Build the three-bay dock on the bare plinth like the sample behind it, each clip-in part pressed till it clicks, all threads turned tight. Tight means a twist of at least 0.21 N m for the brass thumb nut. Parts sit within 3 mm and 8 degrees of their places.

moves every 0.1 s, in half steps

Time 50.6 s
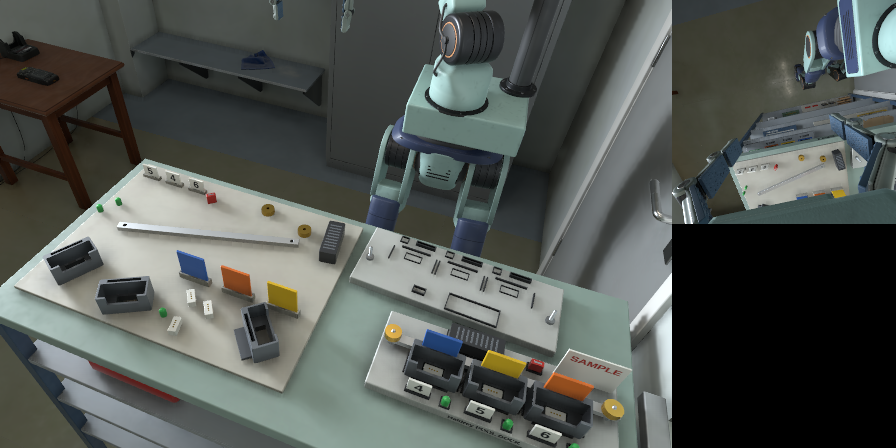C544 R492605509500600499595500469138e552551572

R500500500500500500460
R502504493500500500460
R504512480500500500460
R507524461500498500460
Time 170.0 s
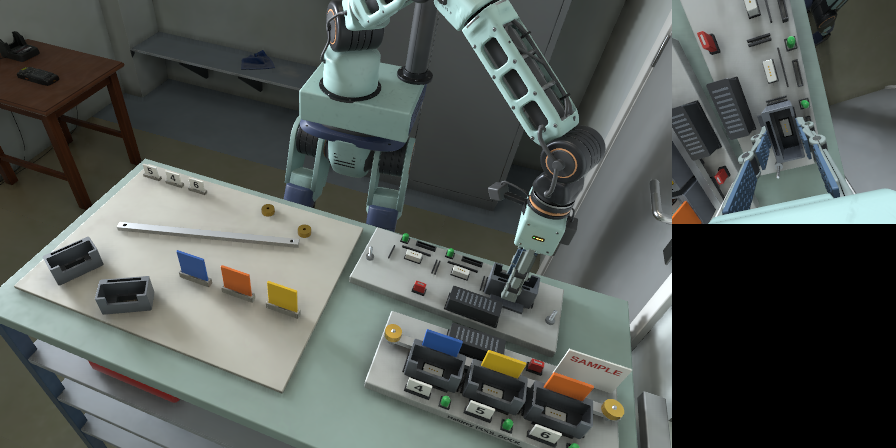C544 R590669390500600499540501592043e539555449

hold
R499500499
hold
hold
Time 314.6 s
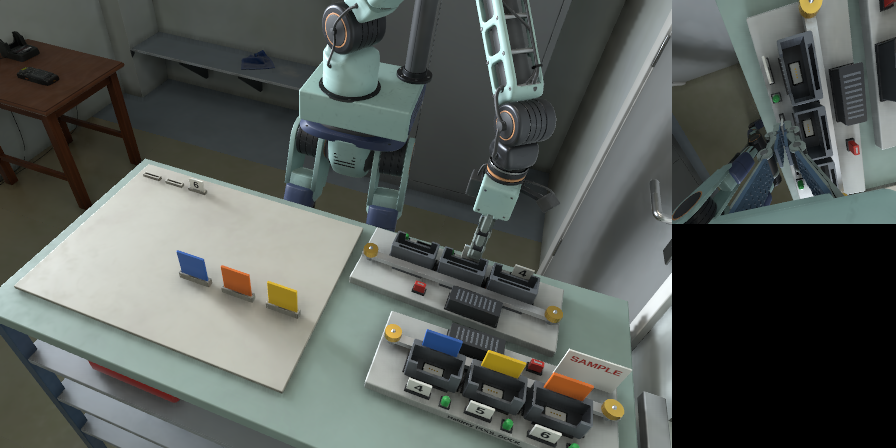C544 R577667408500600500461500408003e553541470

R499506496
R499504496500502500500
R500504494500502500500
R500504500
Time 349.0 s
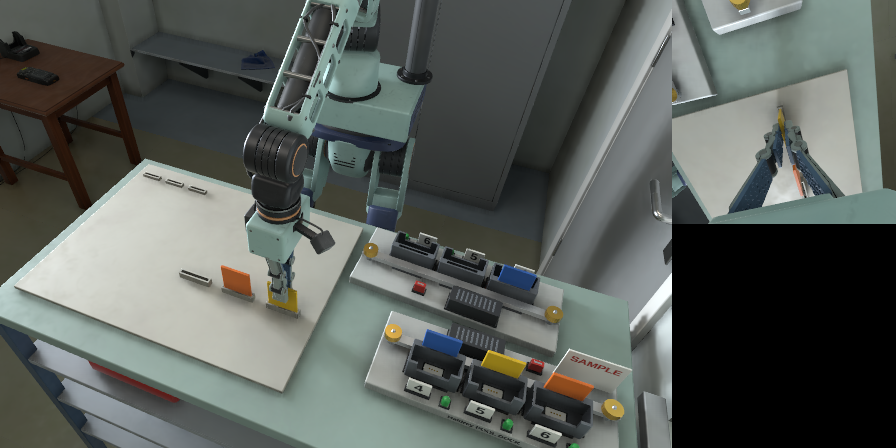C544 R486664377500600499465499406005e512550449

hold
hold
hold
hold
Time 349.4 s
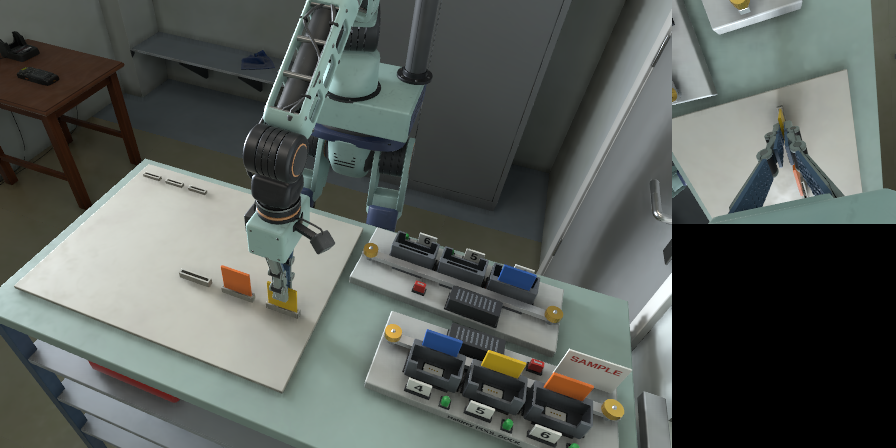C544 R486664378500600499465499406004e512550449

R500486500
R500468500
R504444502
R514426503
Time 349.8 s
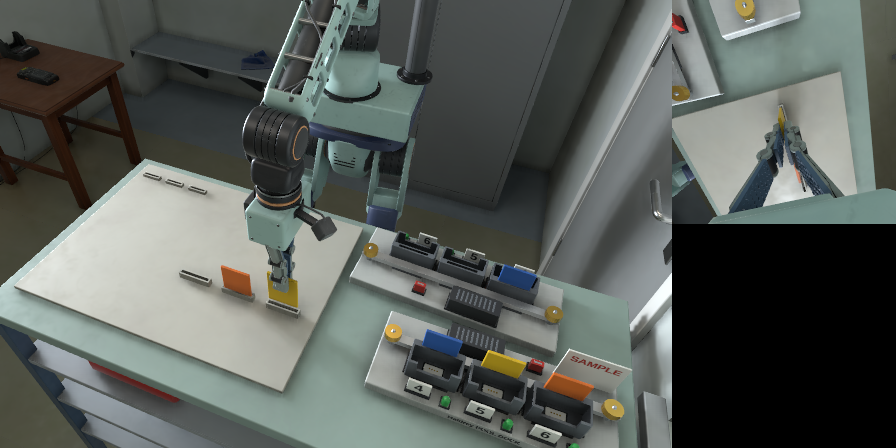C544 R487656378500600499465499406004e513547452

R541424509
R567436514
R587454518
R597470519503502500500
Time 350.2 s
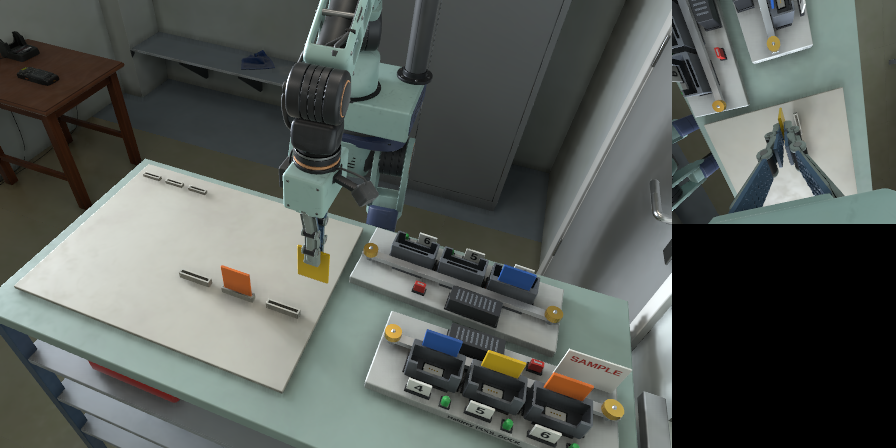C544 R502643381500600498465498406004e519539460

R601484521
R602494523501502499500
R602498522
R602498523500502500500
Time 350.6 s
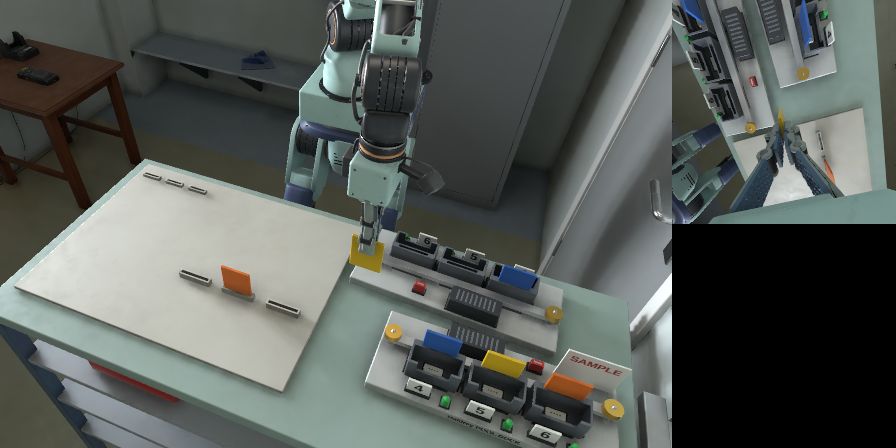C544 R524642386500600499463499407004e527536466

R602500523500502500500
R604500521500502497500
R601502521501502499500
R598504521500502500500
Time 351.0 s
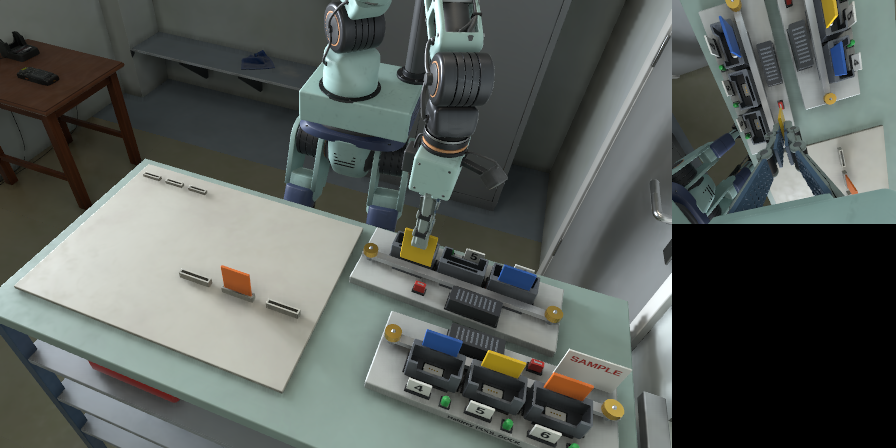C544 R547642391500600500462500408004e535535470

R597506519500502500500
R588510519
R574514516
R558518512
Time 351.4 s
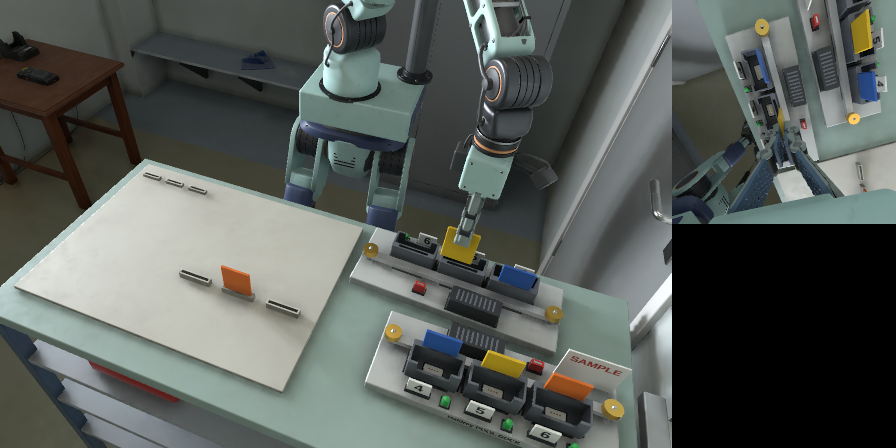C544 R565644395500600500461500408004e543536471

R534518507500502497500
R514516503
R503510500
hold
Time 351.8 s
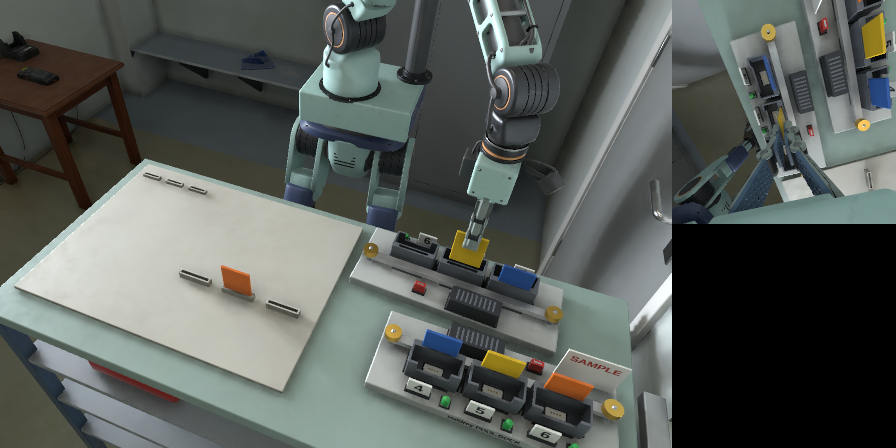C544 R568647395501600500460500408004e545537471

hold
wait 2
R501506501499500501500
R501512501
R500514503500500503500
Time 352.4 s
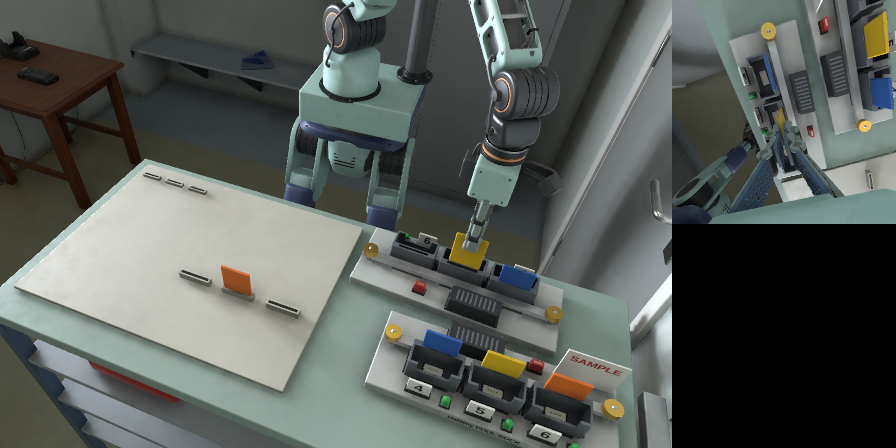C544 R568649396500600499460499408004e545538470

R499514501
R500514500
R500512500
hold
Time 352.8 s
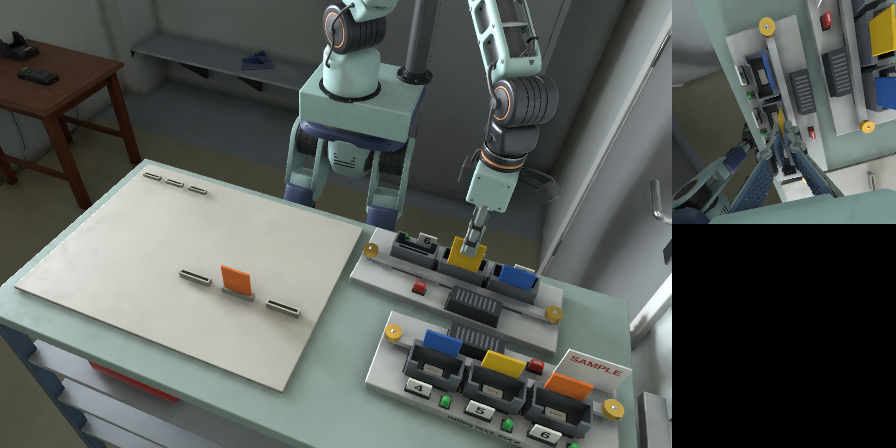C544 R568652396500600499460499408004e546539470

hold
hold
R500510500
R500520500
R500526500
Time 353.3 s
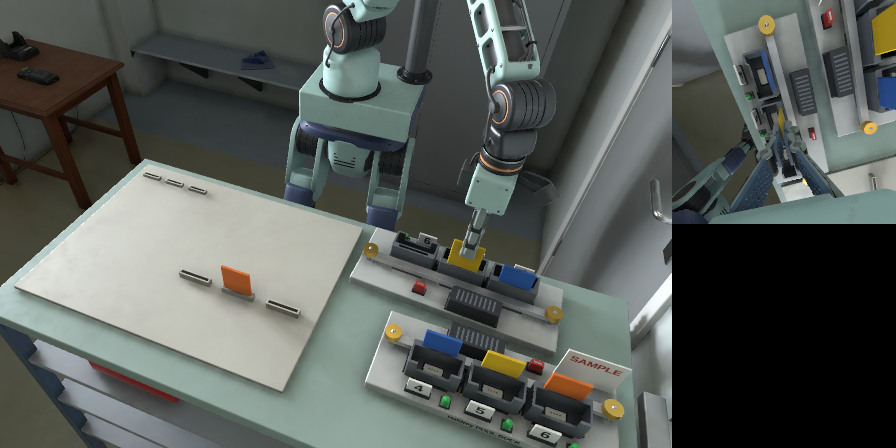C544 R568654396500600499460499408004e546539469

R500524500
R500522500
R500516500
R500508500
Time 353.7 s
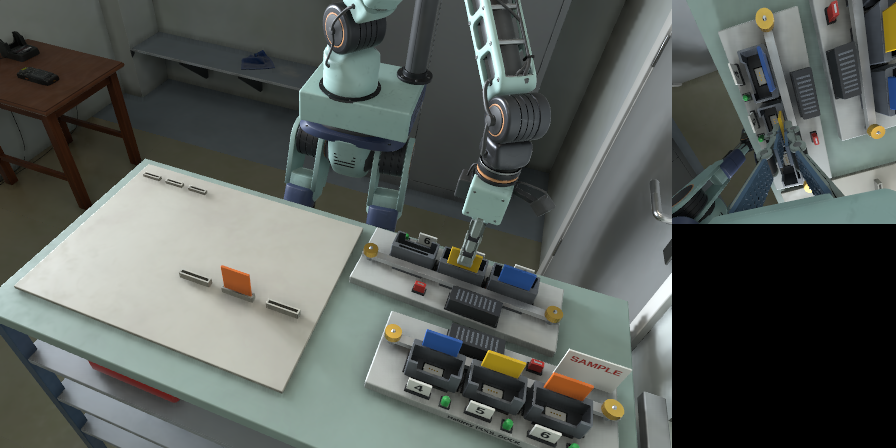C544 R568658396500600499460499408004e547541467

hold
hold
R501504501500498500510
R501504501500498500508
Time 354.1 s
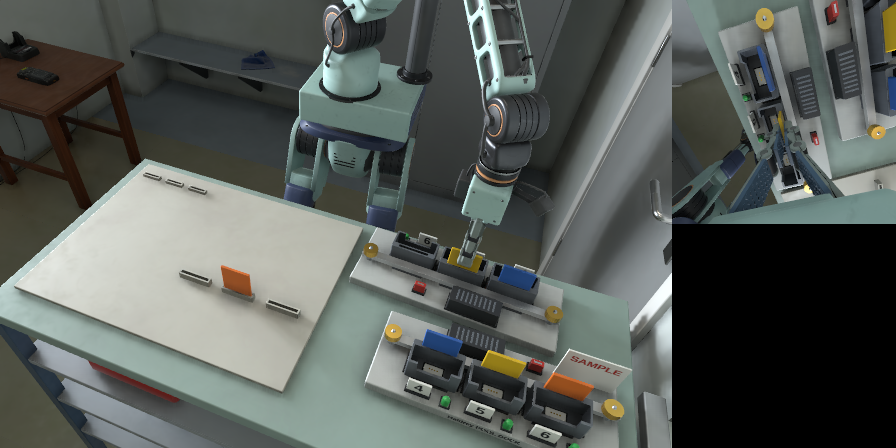C544 R568658396500600499461499408007e547541467

hold
hold
R499490499
R499476499
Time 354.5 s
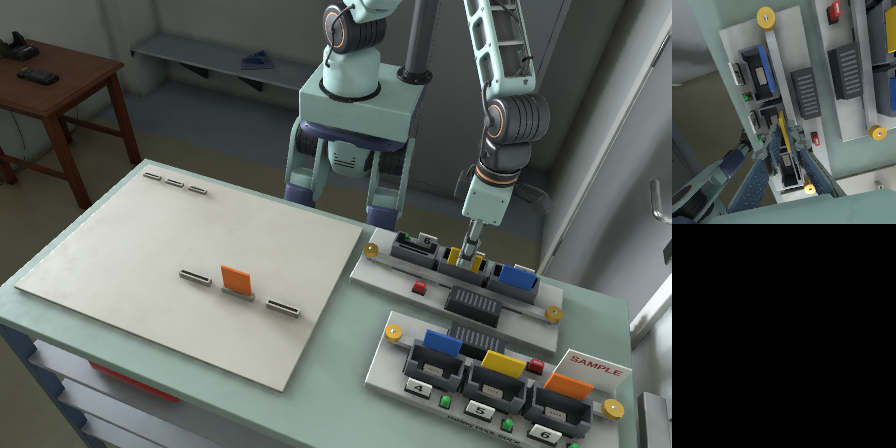C544 R568658396500600499461499408014e547541467

R492456500
R475440499
R446442495
R414462489
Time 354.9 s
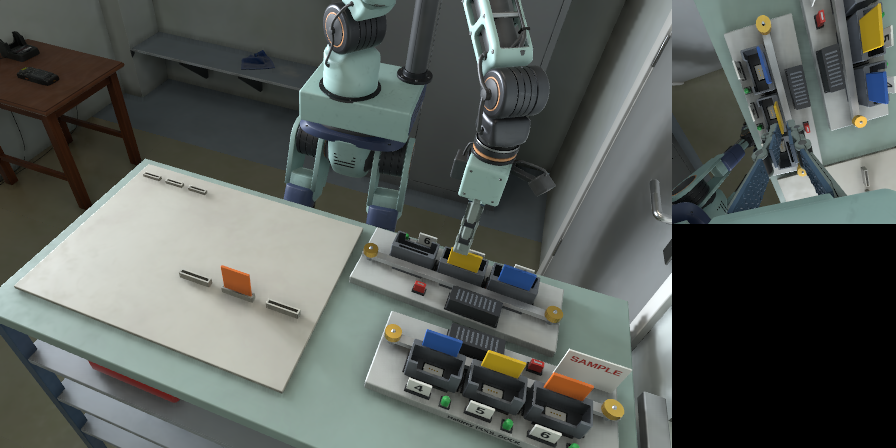C544 R562647395500600499461499408014e543536471

R393484490500500500513
R387494490500498500500
R387496490
R389498488
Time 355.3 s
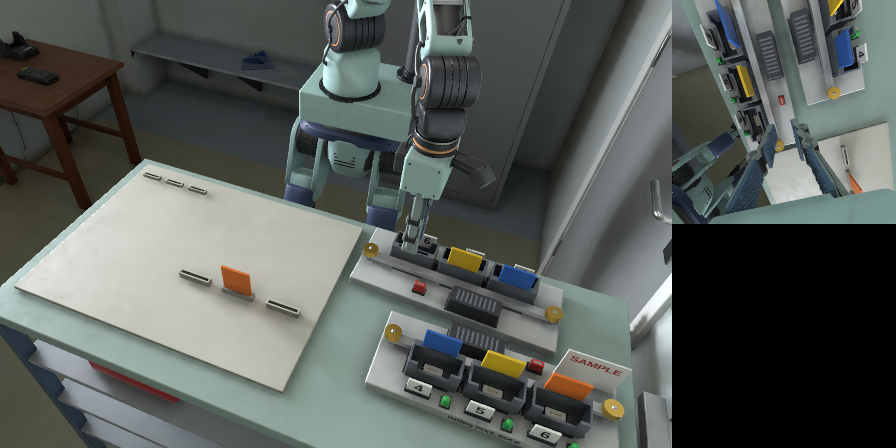C544 R538645393500600499462499408027e533533471

R389500488501498501500
R387500490
R390500490500498500500
R389500488500498500500
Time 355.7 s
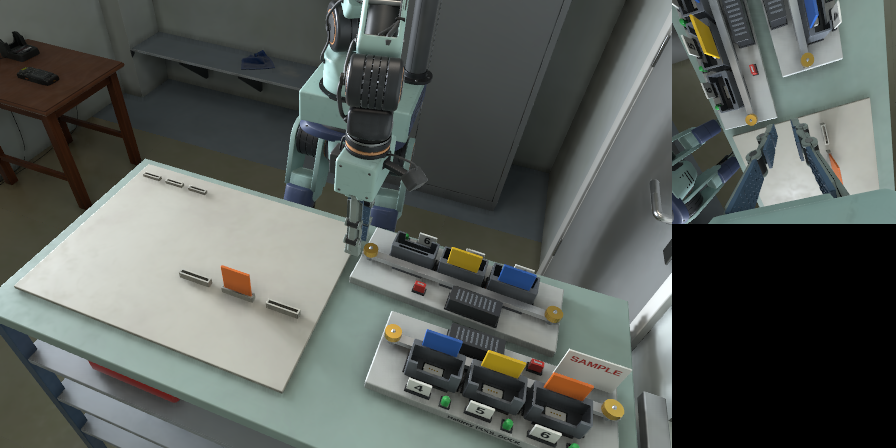C544 R514645390500600499463499407027e524534468

R389500488500498500500
R390502490
R389504488
R387508487500498500500
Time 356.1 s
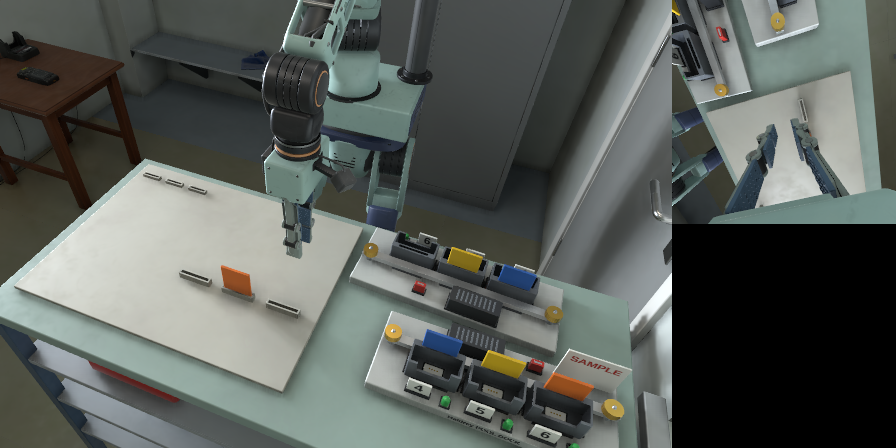C544 R490645388500600499464499407027e515537463

R391518489
R398530490
R420542493
R449552495499498501500
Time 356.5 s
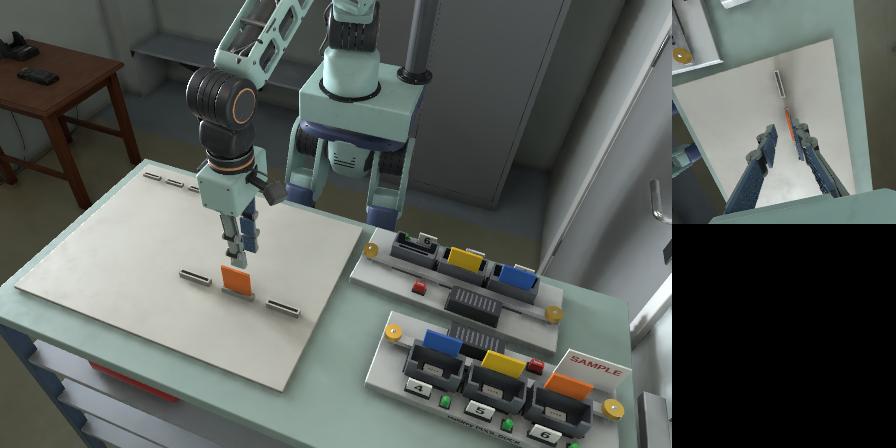C544 R468651386501600500465500406027e505543456

R476550498
R493536498
R500522500
hold
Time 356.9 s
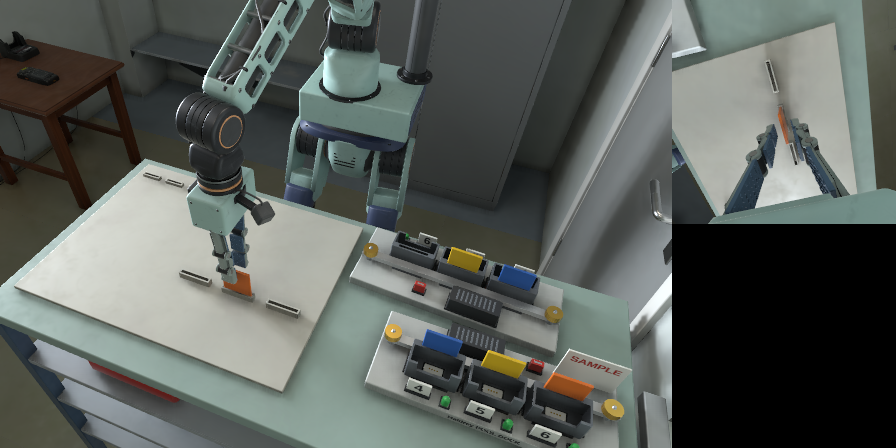C544 R465659385501600499466499406027e503547453

hold
hold
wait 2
R497504503
R494510505501500501500
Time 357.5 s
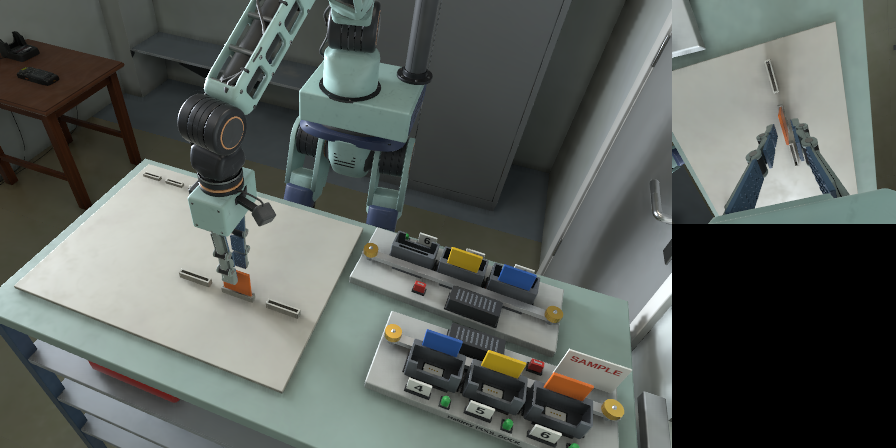C544 R465660385500600499466499406027e503547453

R496518504
R497522500
R499518499
R500512500
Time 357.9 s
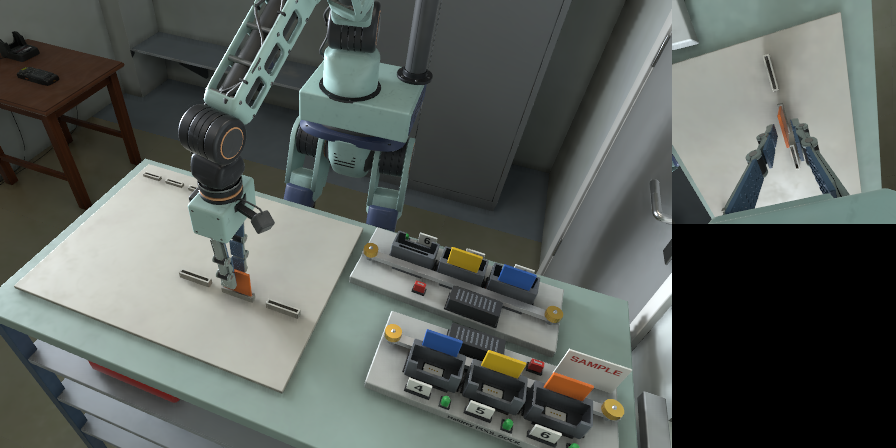C544 R464664386500600500466500406027e502549451

hold
hold
hold
R500500500500502500473
hold
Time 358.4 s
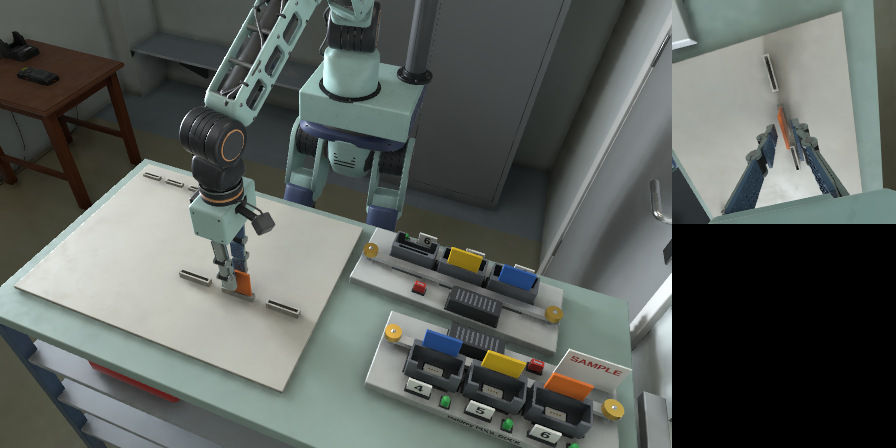C544 R464664386500600500465500406027e502549451

hold
hold
hold
hold
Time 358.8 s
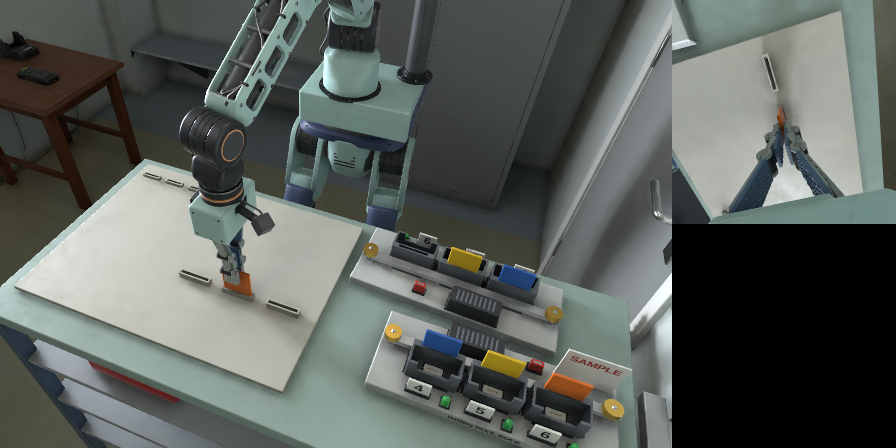C544 R464664386500600500465500406004e502549451

hold
hold
hold
hold
R500486500
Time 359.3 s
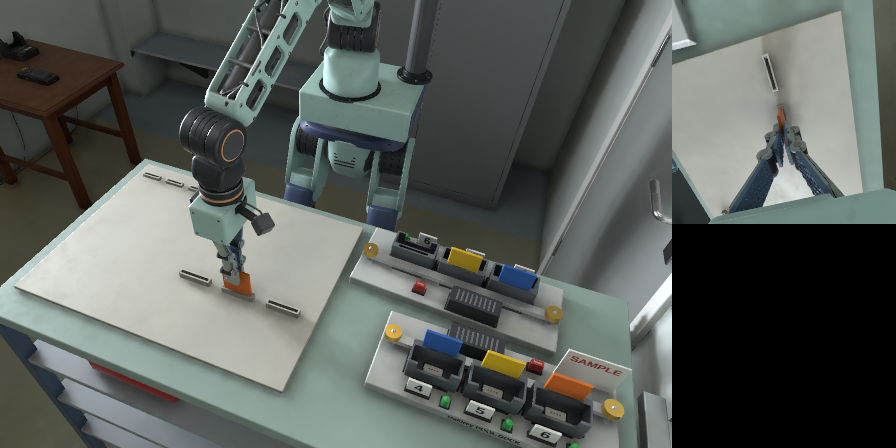C544 R464664386500600500465500406004e502549451

R500468500
R504442502
R514426503
R541424509
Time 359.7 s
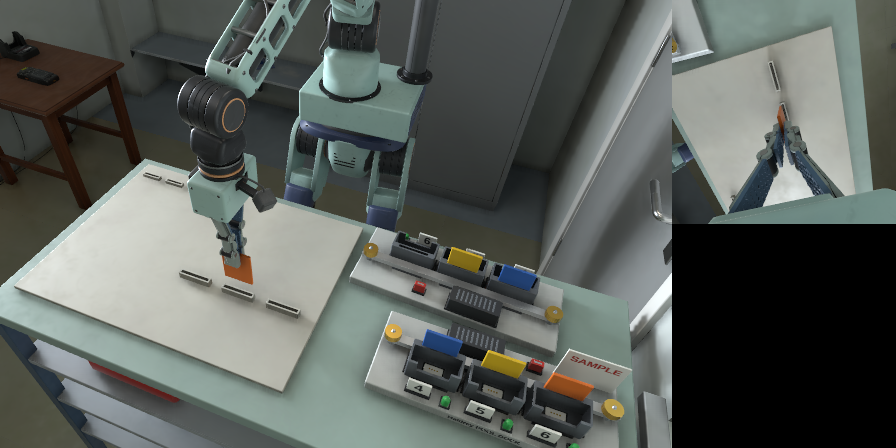C544 R467651386500600499465499406004e504544455

R569436515
R588452519
R597470522500502500500
R600486522
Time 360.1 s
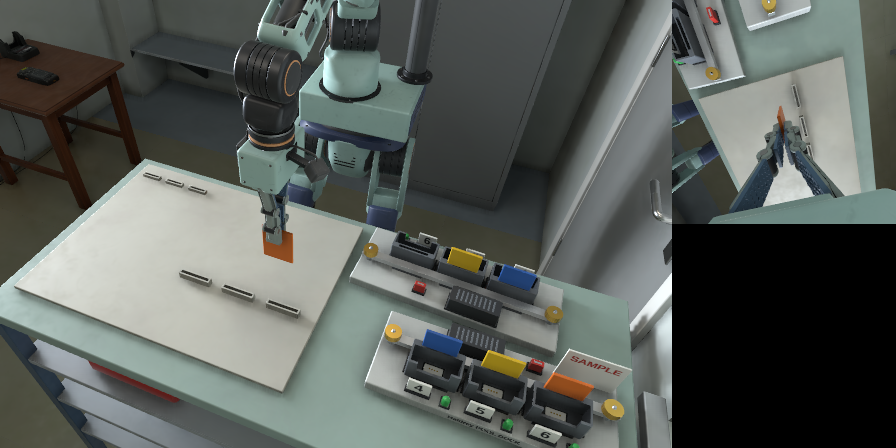C544 R486642391499600499464498407004e513535465

R601494524501502499500
R602498523501502499500
R602498522501502499500
R604500524501502499500
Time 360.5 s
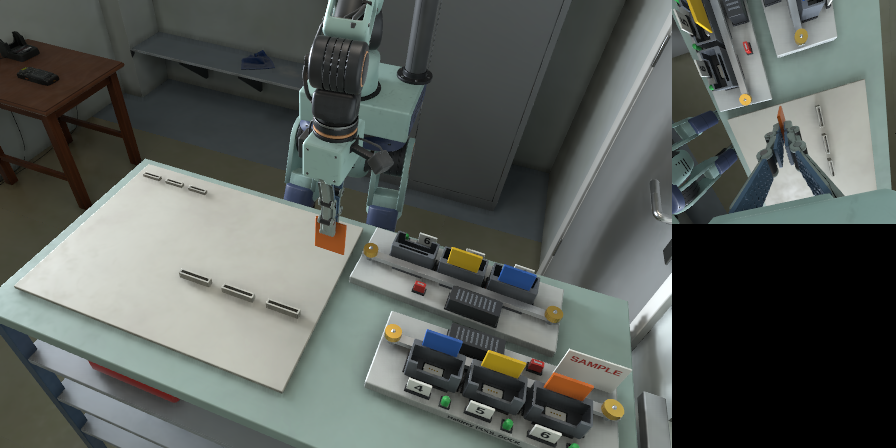C544 R508642396500600499463499407004e521531472

R602500523
R602502522500502500500
R600504522
R597506522500502497500
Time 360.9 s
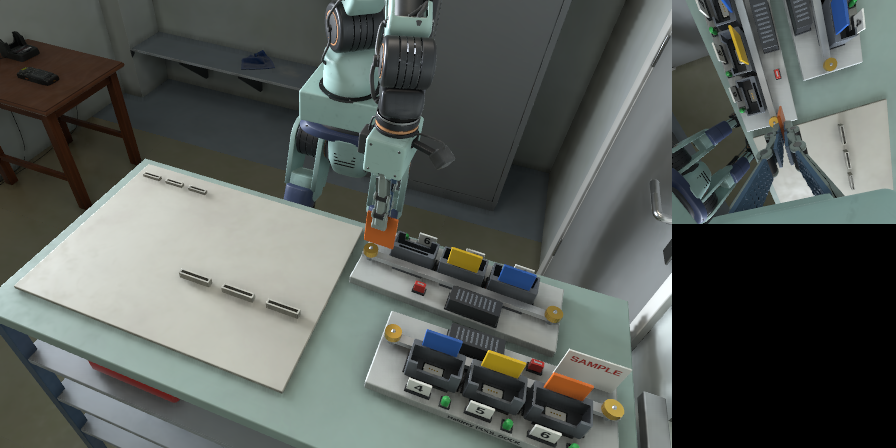C544 R530642401500600499462499408004e528529477

R590508521
R574514519
R556518514
R534520507
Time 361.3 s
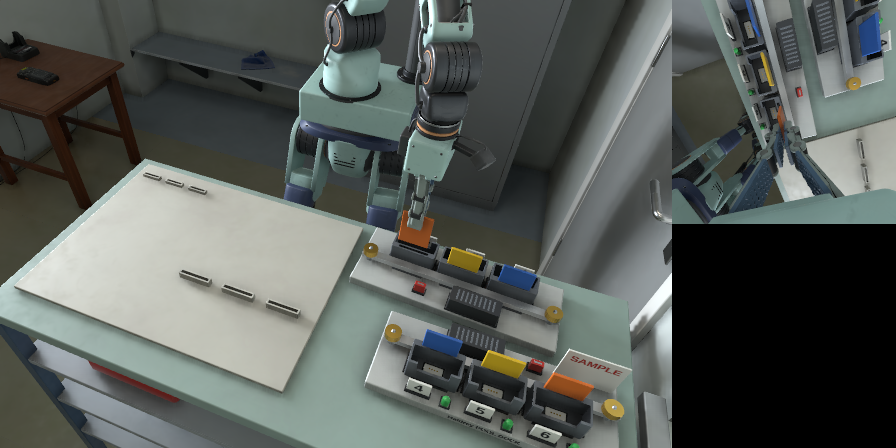C544 R545645405500600499461500408004e533529479

R515518502500502500500
hold
R500504500
hold
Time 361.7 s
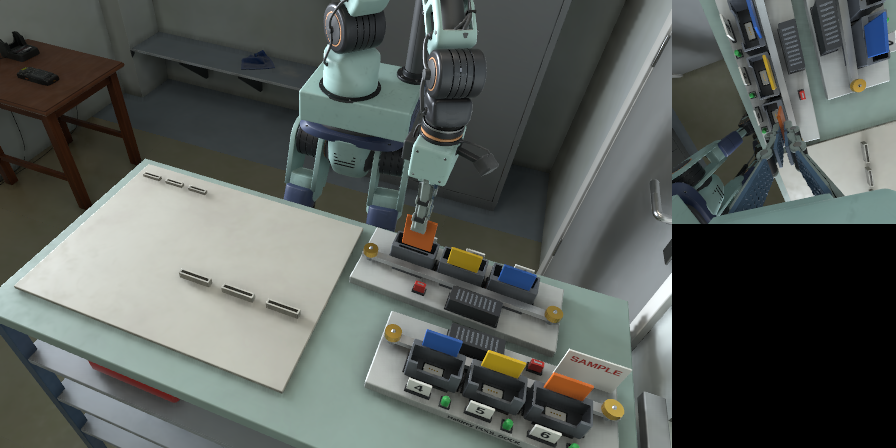C544 R546647405500600499460500408004e534530478

hold
hold
R499504501
R497510503
R497514503500498500500
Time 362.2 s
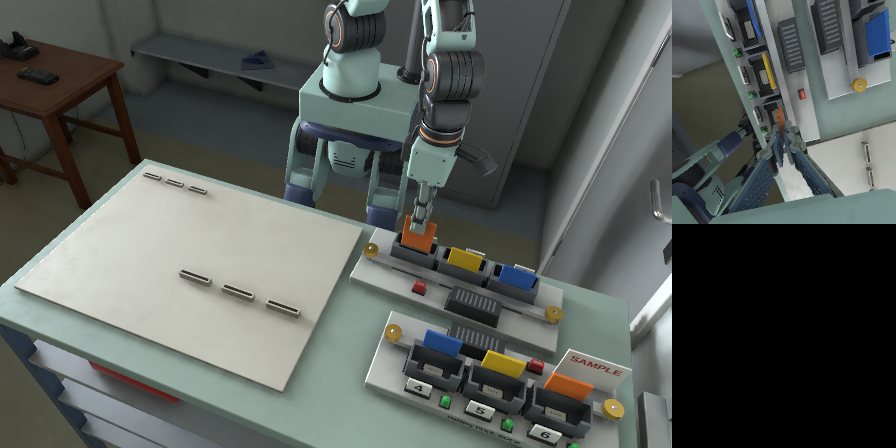C544 R546648405500600499460500408004e534530478

R499514501
R499512501
R500510500
R500506500
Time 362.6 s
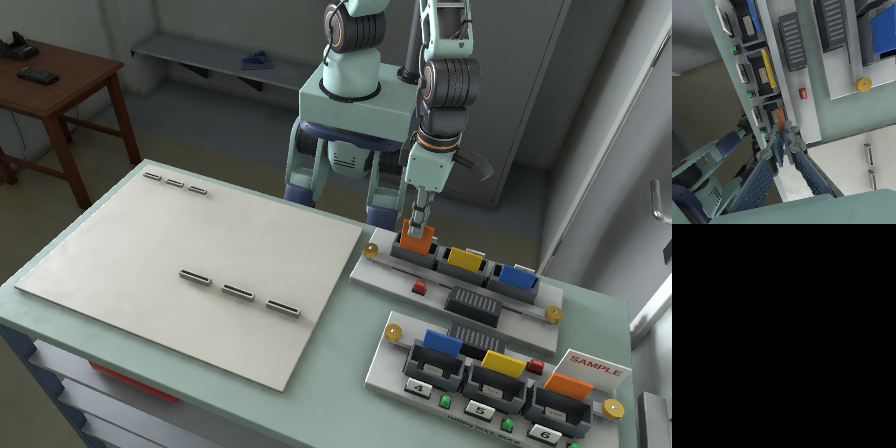C544 R545651405500600500461500408004e534531476

hold
hold
hold
R500510500
R500520500
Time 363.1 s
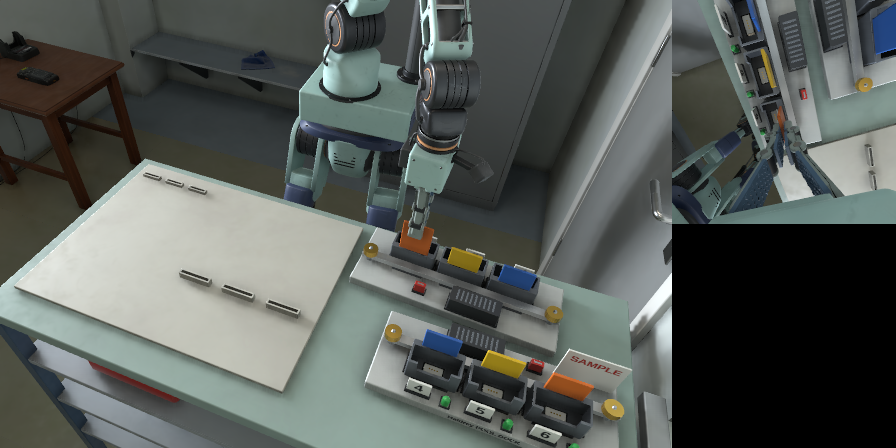C544 R545652405500600499461500408004e535531476

R500526500
R500526500
R500522500
R500516500
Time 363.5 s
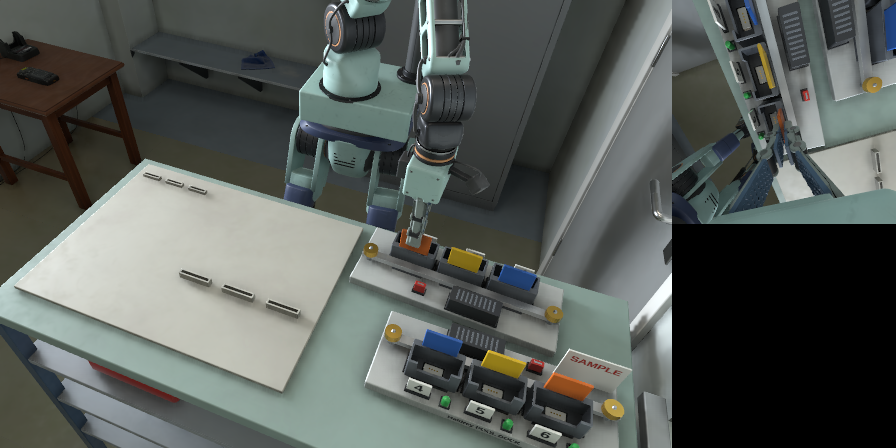C544 R545658405500600500461500408004e536533473

R500508500
R500504500
hold
hold
R500500500
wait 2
